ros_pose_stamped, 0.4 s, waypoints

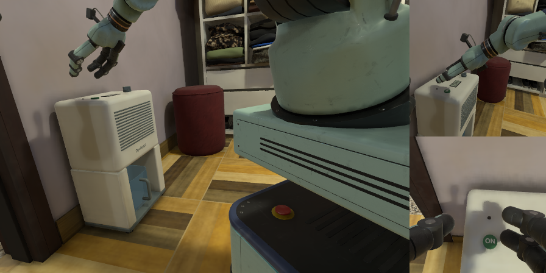R 675 443 592, 55 54 -64, 70 -71 0, 56, tips 0 -39 177, 15 38 178, -15 39 178. L 356 498 712, 88 -48 -7, -46 -87 16, 152, tips 0 92 177, 15 -91 178, -15 -91 178. Camera -120 468 579, 84 -44 -30, -48 -87 -7
right_pose: {position: {x: 0.6749, y: 0.4434, z: 0.5916}, orientation: {x: -0.837, y: -0.342, z: -0.395, w: 0.161}}
right_gripper: {position: 0.0556}
right_thumb: {thumb_x: 0.0000, thumb_y: -0.0394, thumb_z: 0.1765}
right_index: {index_x: 0.0152, index_y: 0.0382, index_z: 0.1783}
right_middle: {middle_x: -0.0152, middle_y: 0.0391, middle_z: 0.1777}
left_pose: {position: {x: 0.3559, y: 0.4976, z: 0.7122}, orientation: {x: 0.720, y: -0.124, z: 0.646, w: 0.221}}
left_gripper: {position: 0.1523}
left_thumb: {thumb_x: 0.0000, thumb_y: 0.0921, thumb_z: 0.1766}
left_index: {index_x: 0.0152, index_y: -0.0906, index_z: 0.1780}
left_middle: {middle_x: -0.0152, middle_y: -0.0906, middle_z: 0.1780}

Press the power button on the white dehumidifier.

right_pose: {position: {x: 0.6533, y: 0.4213, z: 0.6414}, orientation: {x: -0.839, y: -0.343, z: -0.392, w: 0.160}}
right_gripper: {position: 0.0896}
right_thumb: {thumb_x: 0.0000, thumb_y: -0.0585, thumb_z: 0.1766}
right_index: {index_x: 0.0152, index_y: 0.0570, index_z: 0.1783}
right_middle: {middle_x: -0.0152, middle_y: 0.0568, middle_z: 0.1777}
left_pose: {position: {x: 0.3558, y: 0.4975, z: 0.7124}, orientation: {x: 0.721, y: -0.124, z: 0.645, w: 0.221}}
